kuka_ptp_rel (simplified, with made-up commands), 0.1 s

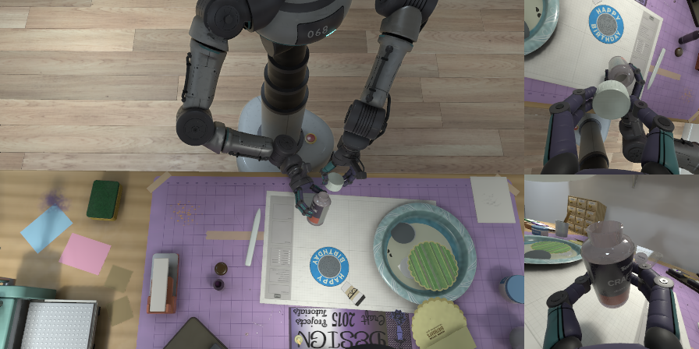R joints 35 40 102 97 -61 62 4, 426 -149 79, 100 2 8, -1 -94 34, 31, tips 0 -22 95, 8 20 96, -8 20 96. L joints 123 -19 35 71 -21 -29 120, 400 -103 155, 27 -34 -90, -32 -92 25, 31, tips 0 22 96, 8 -20 97, -8 -21 97. Torso joints 286. Camera 580 -367 979, -30 15 -94, 45 90 0

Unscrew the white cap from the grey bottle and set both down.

R: PTP_REL {A1 0.29, A2 1.65, A3 1.72, A4 -0.18, A5 3.07, A6 -0.96, A7 1.04}
R: GRIP(16.1)
L: PTP_REL {A1 -0.02, A2 0.08, A3 -0.07, A4 0.22, A5 -0.04, A6 0.21, A7 -0.02}
L: GRIP(15.8)
